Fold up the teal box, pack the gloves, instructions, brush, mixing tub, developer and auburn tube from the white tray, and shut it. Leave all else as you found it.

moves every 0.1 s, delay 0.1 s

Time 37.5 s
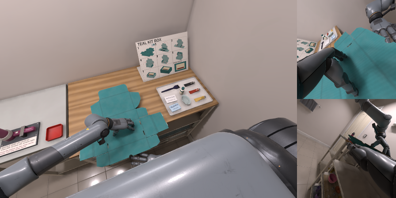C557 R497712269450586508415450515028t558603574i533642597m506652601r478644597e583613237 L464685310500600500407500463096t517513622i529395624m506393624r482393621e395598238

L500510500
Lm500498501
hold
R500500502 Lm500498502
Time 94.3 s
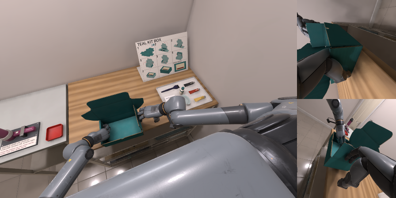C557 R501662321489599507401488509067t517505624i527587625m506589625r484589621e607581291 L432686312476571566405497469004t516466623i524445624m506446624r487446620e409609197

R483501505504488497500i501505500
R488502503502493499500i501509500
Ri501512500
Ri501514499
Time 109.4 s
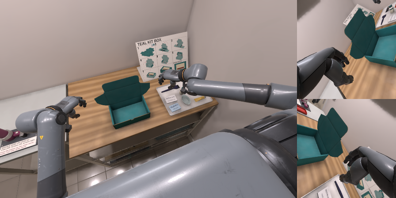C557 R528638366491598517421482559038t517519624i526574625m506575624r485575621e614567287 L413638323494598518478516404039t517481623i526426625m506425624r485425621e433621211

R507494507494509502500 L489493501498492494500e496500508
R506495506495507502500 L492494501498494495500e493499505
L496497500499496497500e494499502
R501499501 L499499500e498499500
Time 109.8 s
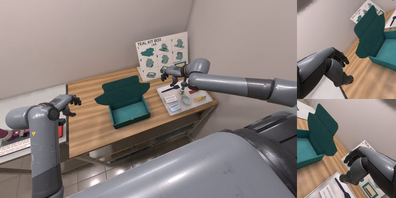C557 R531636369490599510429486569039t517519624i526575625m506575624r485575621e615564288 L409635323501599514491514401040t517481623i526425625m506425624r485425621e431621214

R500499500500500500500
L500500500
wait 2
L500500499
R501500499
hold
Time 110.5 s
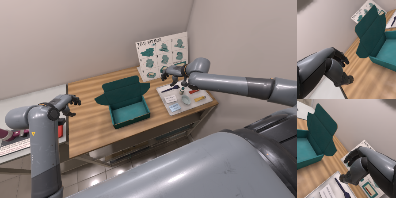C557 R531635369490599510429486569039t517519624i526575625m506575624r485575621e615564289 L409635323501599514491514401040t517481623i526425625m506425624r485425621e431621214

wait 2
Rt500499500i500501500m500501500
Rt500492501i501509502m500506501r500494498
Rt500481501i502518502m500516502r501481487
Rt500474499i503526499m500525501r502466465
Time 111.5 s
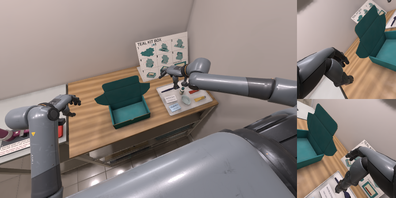C557 R532635369490599510429486569096t517490623i529603624m506604625r487540576e615564288 L409635323501599514491514401040t517481623i526425625m506425624r485425621e430621214

Rr500500495
R500501500r500501496 L500501500
R500506500e500510498 L500507500e500507500
R500514500e500518498 L500514499e500516500
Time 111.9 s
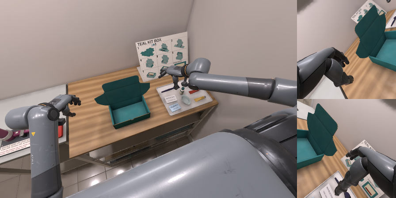C557 R532636369490599510429486569096t516487622i529606624m506607625r487540568e615564288 L409635323501599514491514401040t517481623i526425625m506425624r485425621e431621214

R500521500e500522499 L500521500e500521500
R500525500e499524500 L500525500e501521499
R500525500e499524500 L500525500e501520499
R500521500e500521500 L500521500e500520500
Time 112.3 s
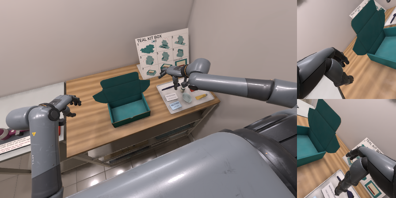C557 R532637369490599510429486569096t516487622i529606624m506607625r487540567e615565288 L409636323501599514491514401040t517481623i526425625m506425624r485425621e431621214

R500520500e500521500 L500520500e500521500
R500520500e500520500 L500520500e500521501
R500520500e500520500 L500520500e500521501
R500520500e500520500 L500520500e500521500
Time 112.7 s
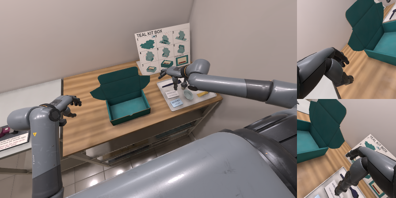C557 R532637369490599510429486569096t516487622i529606624m506607625r487540567e615566288 L409637323501599514491514401040t517481623i526425625m506425624r485425621e431621214

R500521499e500521500 L500521500e500521500
R500519499e500519500 L500519500e499521501
R500512500e501514500 L500512500e498519502
R500505500e501507500 L500505500
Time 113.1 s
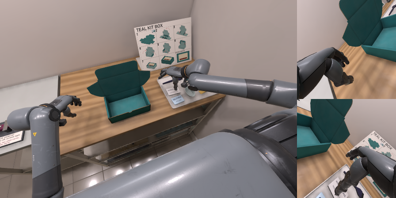C557 R532637369490599510429486569096t516487622i529606624m506607625r487540567e615565288 L409636323501599514491514401040t517481623i526425625m506425624r485425621e431621214

Re500501500
hold
L500501499
hold
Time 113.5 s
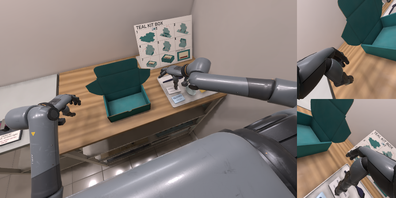C557 R532635369490599510429486569096t516487622i529606624m506607625r487540567e615564288 L409635323501599514491514401040t517481623i526425625m506425624r485425621e431621214

Rt500502501i500498501m500497500
R503500497499502499500t500506502i500497501m500496501r500500499
R506500494499504499500t500502501i500498501m500498500r500500499
R508500493499505499500t500502500i500496501m500498500
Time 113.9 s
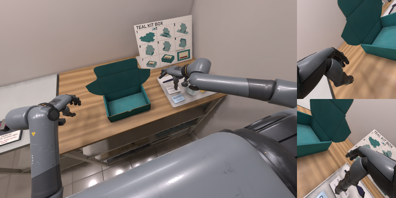C557 R533635368491599509431487571096t517491623i529604624m506604625r487540566e615564287 L409635323501599514491514401040t517481623i526425625m506425624r485425621e431621214

R509501493498505499500t500510502i499491501m500493500r500500498
R508501493498505499500t500504501i500497500m500496500r500500501
R508501493498505498500t500504501m500499500r500500501
R508500493498505498500t500510502i500501499m500497500r500500499
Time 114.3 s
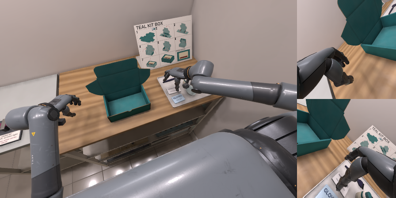C557 R536636365493599508436490576084t517496624i528593627m506599625r487540566e617564284 L409635323501599514491514401040t517481623i526425625m506425624r485425621e431621214

R508500493498504499500t500500499i500504498m500496500r500500501
R508500492499504499500t500497499i500504498r500500501
R508501492499505499500t500496498i500503498m500495500
R508502493498505499500t500501499i500499498m500495500
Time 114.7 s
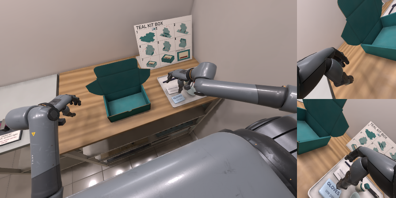C557 R540636361495600506442492581080t517497624i528593627m506596625r487540567e618562281 L409635323501599514491514401040t517481623i526425625m506425624r485425621e431621214

R508502493498504498500i500498498m500495500
R508502493498504498500t500504500m500496500
R508503493498505499500t500505500i500496499m500495500
R508504493498505499500t500505500i500499499
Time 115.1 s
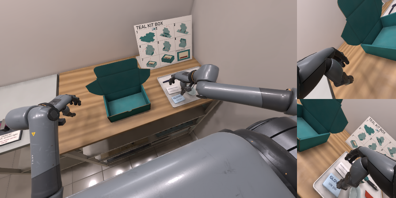C557 R544637358498600503447496585072t517501624i528590625m506590625r487540567e620562277 L409635323501599514491514401040t517481623i526425625m506425624r485425621e431621214

R508506493498505499500t500504500i500498500m500495500
R507511493498505499500t500504500i500497500
R506515493499504499500t500505500i500496500e500509494
R504521496499502499500
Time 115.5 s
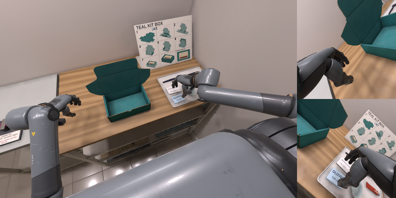C557 R547640355499600501454499589063t517506624i527586625m506585625r487540567e620563274 L409635323501599514491514401040t517481623i526425625m506425624r485425621e431621214

R502526498t500504500i500499500m500497500r500500499
R500524500t500511500i500495500m500493499r500500497
R500518499t500502500i500499500m500498500r500500499
R499509499t500498500m500502500r500500501
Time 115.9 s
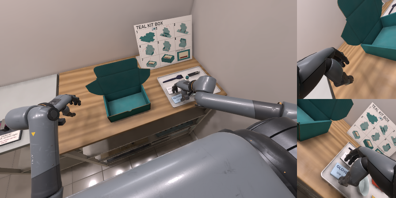C557 R548650354500600500455500589050t517514624i527582625m506580624r487540565e619570273 L409635323501599514491514401040t517481623i526425625m506425624r485425621e430621214

R500503500
hold
Rm500501500
hold
R500502499500501500500
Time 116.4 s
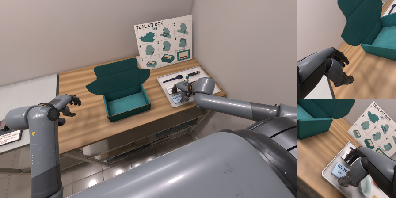C557 R548652354500600500455500589056t517510624i527583625m506583625r487540567e618573272 L409635323501599514491514401040t517481623i526425625m506425624r485425621e431621214

R499504499501502500500
R499505500501502500500
R500505500
R500505500501502500500
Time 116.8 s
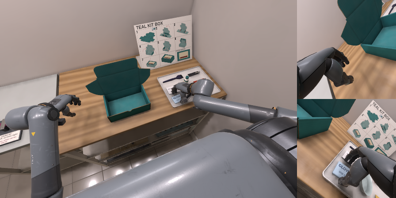C557 R547653354499600501457499590056t517510624i527583625m506583625r487540567e618575271 L409635323501599514491514401040t517481623i526425625m506425624r485425621e431621214

R499505500
R499505500500502500500
R499505500
R499504500501501501500
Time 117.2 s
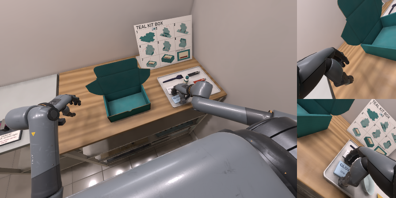C557 R547656354500600501460499591056t517510624i527583625m506583625r487540567e616579270 L409635323501599514491514401040t517481623i526425625m506425624r485425621e431621214

R500504500
R501504500500500500500
R500500500
hold
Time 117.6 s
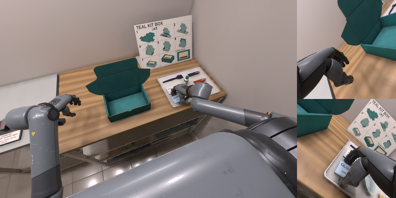C557 R547657355499600502460498592057t517510624i527583625m506583625r487540567e616580270 L409635323501599514491514401040t517481623i526425625m506425624r485425621e431621214

hold
hold
hold
hold
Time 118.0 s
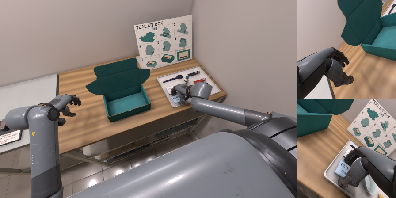C557 R547657354499600502460498592057t517510624i527583625m506583625r487540567e616580269 L409635323501599514491514401040t517481623i526425625m506425624r485425621e431621214

R501501500
Rt500503500i500498500m500497500
Rt500505500i500495500m500495500
R500501500m500495500
Rt500505500i500495500m500495500
Ri500495500m500495500
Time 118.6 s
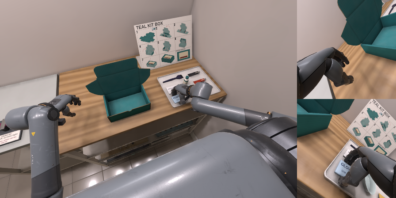C557 R547657354499600502460498592051t517512624i527580625m506579625r487540567e616580270 L409635323501599514491514401040t517481623i526425625m506425624r485425621e431621214

Rt499500500i499495500m500500499
Rt500503500i500499500m500499500
Rt500508499i500499499m500498499r500500497
hold
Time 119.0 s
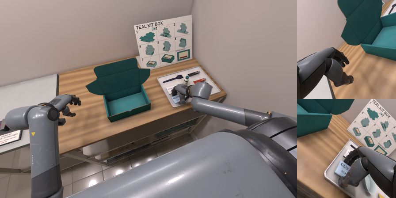C557 R547657354499600502460498592049t517511624i526577625m506577624r487540567e616580270 L409635323501599514491514401040t517481623i526425625m506425624r485425621e431621214

R500498500t501508499i500497499m500496499r500500497
R500493500i500496500r500500497
R500487500r500500497
R500484500t500506500r500500497
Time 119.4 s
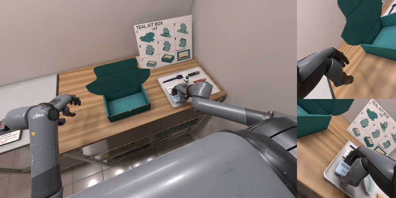C557 R547655354499600502460498592046t517514623i526577624m506576624r487540562e616579269 L409635323501599514491514401040t517481623i526425625m506425624r485425621e431621214

R500480500
R500478501r500501498
R501487500t500506500i500496500m500496500r500501498
R500496500
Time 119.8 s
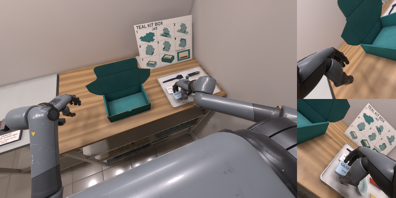C557 R547646354499600502460498592044t517515624i526576625m506576624r487541560e619573270 L409635323501599514491514401040t517481623i526425625m506425624r485425621e431621214

hold
hold
R499490499500501500500
R497480499
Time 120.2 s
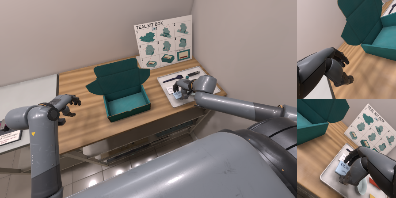C557 R547646354499600502460498592043t517515624i526575625m506575625r487541558e619572270 L409635323501599514491514401040t517481623i526425625m506425624r485425621e431621214

R493478499
R487480499499501499500t501508499i500496499m500495499r500501499
R476484500499502499500
R465490500499502500500
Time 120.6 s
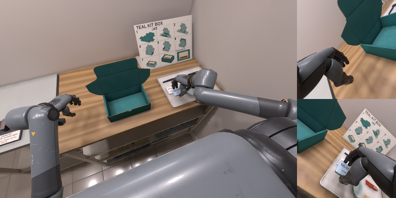C557 R543637354500600501462499592042t517516624i526574625m506574625r487542558e619568273 L409635323501599514491514401040t517481623i526425625m506425624r485425621e430621214

R455494499499502500500
R448497498
R445498497500501500500
R446499495500501500500e464533529
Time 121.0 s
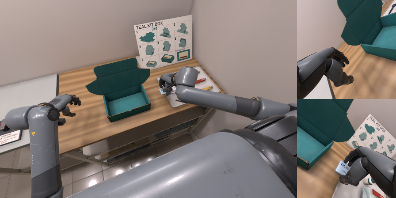C557 R523634354500600500464500593040t517516624i526574624m506573625r487542558e611581283 L409635323501599514491514401040t517481623i526425625m506425624r485425621e430621214

R445499492
R446500490500500500500
R448501489
R450502489
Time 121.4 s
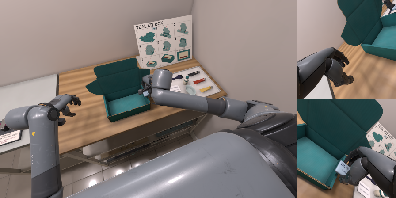C557 R499634350500600500466500594040t517516624i526574624m506573625r487542558e594595294 L409635323501599514491514401040t517481623i526425625m506425624r485425621e431621214

R458507491
R467513493e472510508
R479521495
R488527497
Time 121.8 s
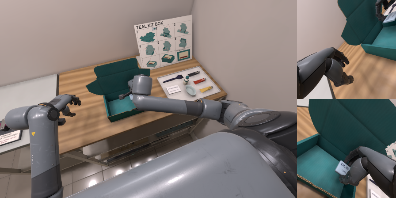C557 R482639347500600500466500594040t517517624i526574624m506573624r487542558e579602300 L409635323501599514491514401040t517481623i526425625m506425624r485425621e431621214

R495530498
R499530499
R500526500
R500519500t500505499i500498500m500497499
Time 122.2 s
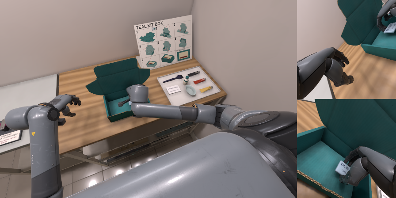C557 R480652347500600500466500594040t517517624i526574624m506573624r487542558e575606298 L409635323501599514491514401040t517481623i526425625m506425624r485425621e431621214

R500510500t500502500i500499500m500499500
R501504500t500499500i500501500m500501500
Rt500499500i500501500m500502500
Rt500498500i500502500m500502500
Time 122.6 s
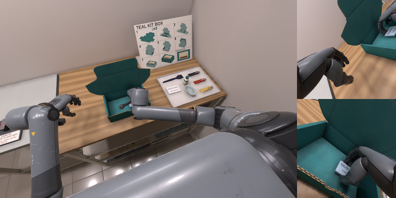C557 R480656347500600500466500594042t517515624i526574625m506574625r487542558e575607296 L409635323501599514491514401040t517481623i526425625m506425624r485425621e431621214

R500499500t500498500i500503500m500502500
Rt500494500i501506500m500507500r500499501
Rt500491500i501510500m500511500r500499505
Rt500494500r500498506
Rr500499506
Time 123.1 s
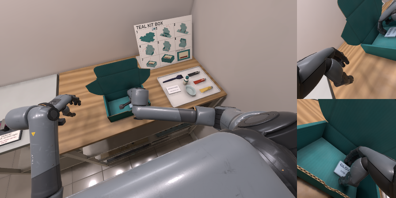C557 R480656347500600500466500594055t517509624i527581625m506582625r487541559e575607296 L409635323501599514491514401040t517481623i526425625m506425624r485425621e431621214

Rr500499504
Rr500500503
hold
hold
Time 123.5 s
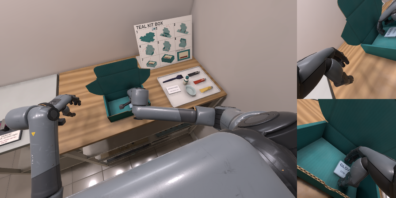C557 R480656347500600500466500594063t517506624i527586625m506586625r487540566e575607296 L409635323501599514491514401040t517481623i526425625m506425624r485425621e431621214

R499491500
R499480500e501495507
R499471499e501493510
R500467499i500501500
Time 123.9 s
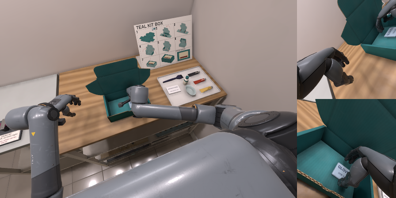C557 R480650347500600500466500594063t517506624i527586625m506587625r487540566e575606297 L409635323501599514491514401040t517481623i526425625m506425624r485425621e431621214

R505468501
R512473503m500501500
R522483504
R530490506500501500500t500499500i500501500m500501500
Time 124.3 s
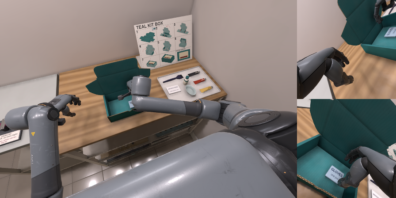C557 R483637347500600500466500594064t517506624i527587625m506587625r487540566e578603300 L409635323501599514491514401040t517481623i526425625m506425624r485425621e431621214

R539494509500502500500m500501500
R546496510t500498500i500502500m500502500e538481487
R550498512500502500500t500499500e540476485
R551499514t500498500i500502500
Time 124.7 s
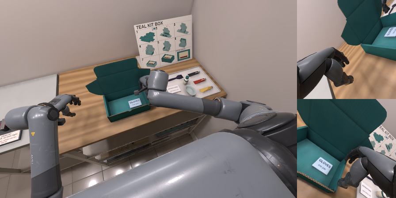C557 R501634351500600500467500595066t517505624i527588625m506588625r487540566e591597295 L409635323501599514491514401040t517481623i526425625m506425624r485425621e431621214

R551500517500502500500m500501500
R549500520t500498500i500502500m500502500
R546501524500502499500i500501500
R544503528i500501500
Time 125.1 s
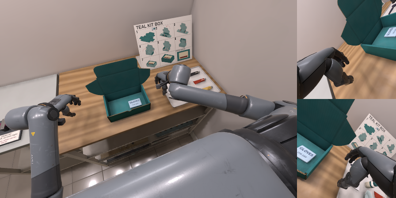C557 R523634359500600500469500595070t517504624i528590625m506590625r487540566e606585287 L409635323501599514491514401040t517481623i526425625m506425624r485425621e430621214

R543505529500502500500t500499500i500501500
R540507528500502500500t500499500m500501500
R531513521
R520518514
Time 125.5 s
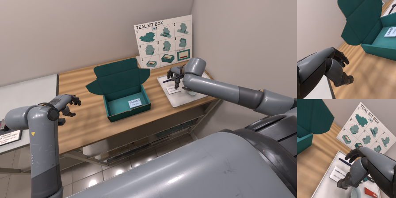C557 R541637370500600500472500596072t517503624i528591625m506591625r487540566e612577284 L409635323501599514491514401040t517481623i526425625m506425624r485425621e430621214

R510524508
R504527503e494512499
R501525500e494512499
R500519500e495511499
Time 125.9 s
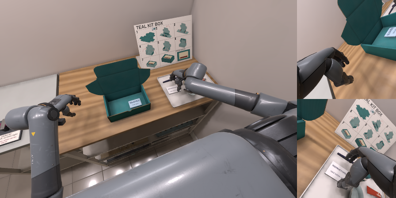C557 R545648373500600500472500596072t517502624i528591625m506591625r487540566e611580284 L409635323501599514491514401040t517481623i526425625m506425624r485425621e431621214

R499510500
R499503499
hold
hold
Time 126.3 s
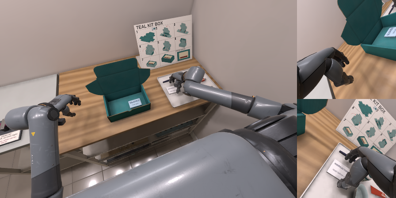C557 R545651373500600500472500596072t517502624i528591625m506591625r487540566e610583283 L409635323501599514491514401040t517481623i526425625m506425624r485425621e431621214

hold
R500502500
R499504500
R498505500501500500500
R498505499
